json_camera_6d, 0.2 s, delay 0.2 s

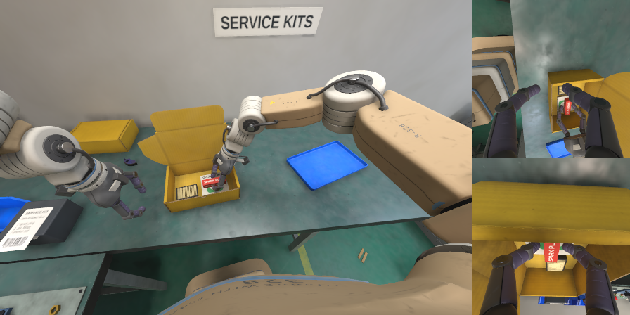R -83 89 595, -41 68 61, 22 72 -65, 36, tips 0 -27 147, 0 26 147. L -255 111 421, 9 50 86, -25 -83 50, 36, tips 0 26 146, 0 -26 146. Base. Head -14 48. Camera 1333, 0 -67 -75
{"right": {"position": [-0.083, 0.089, 0.595], "rotation": [0.884, 0.130, 0.450, 0.225, 0.725, -0.651], "gripper": 0.036, "thumb": [0.000, -0.027, 0.147], "index": [0.000, 0.026, 0.147]}, "left": {"position": [-0.255, 0.111, 0.421], "rotation": [-0.965, 0.258, -0.049, -0.247, -0.828, 0.504], "gripper": 0.036, "thumb": [0.000, 0.026, 0.146], "index": [0.000, -0.026, 0.146]}, "base": [0.000, 0.000, 0.000], "head": [-0.245, 0.839]}

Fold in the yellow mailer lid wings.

{"right": {"position": [-0.083, 0.079, 0.584], "rotation": [0.884, 0.130, 0.450, 0.225, 0.725, -0.651], "gripper": 0.036, "thumb": [0.000, -0.027, 0.146], "index": [0.000, 0.026, 0.147]}, "left": {"position": [-0.254, 0.111, 0.421], "rotation": [-0.965, 0.257, -0.050, -0.247, -0.828, 0.504], "gripper": 0.036, "thumb": [0.000, 0.026, 0.146], "index": [0.000, -0.027, 0.146]}, "base": [0.000, 0.000, 0.000], "head": [-0.243, 0.839]}
